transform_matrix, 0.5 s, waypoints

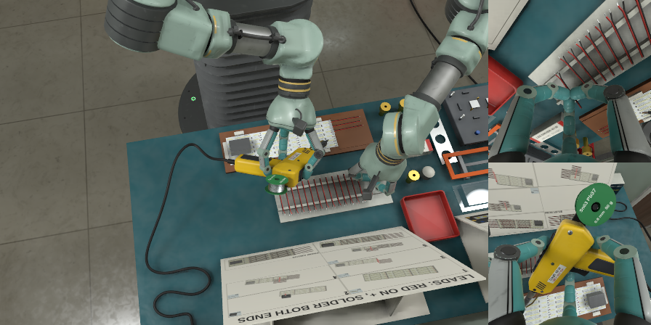R 566 -4 174, 67 -19 -72, -51 -82 -26, 63, tips 0 -42 146, 33 19 146, -34 20 146. L 576 206 29, 0 0 -100, -19 -98 0, 0, tips 0 9 132, 7 -4 132, -6 -4 132. Base. Camera 859 -129 951, -38 5 -92, 18 98 -2
right matrix: 0.535 -0.515 0.670 0.566 -0.546 -0.816 -0.190 -0.004 0.644 -0.264 -0.718 0.174; gripper: 0.063; thumb: 0.000 -0.042 0.146; index: 0.033 0.019 0.146; middle: -0.034 0.020 0.146
left matrix: 0.982 -0.191 0.002 0.576 -0.191 -0.982 -0.002 0.206 0.003 0.001 -1.000 0.029; gripper: 0.000; thumb: 0.000 0.009 0.132; index: 0.007 -0.004 0.132; middle: -0.006 -0.004 0.132
base: 0.000 0.000 0.000

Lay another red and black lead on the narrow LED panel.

right matrix: 0.536 -0.514 0.670 0.566 -0.545 -0.817 -0.191 -0.004 0.645 -0.263 -0.717 0.175; gripper: 0.049; thumb: 0.001 -0.012 0.137; index: 0.005 -0.010 0.129; middle: -0.019 0.009 0.141
left matrix: 0.443 -0.897 -0.003 0.494 -0.897 -0.443 0.002 0.201 -0.003 0.002 -1.000 0.040; thumb: 0.000 0.006 0.130; index: 0.003 -0.002 0.129; middle: -0.002 -0.001 0.129
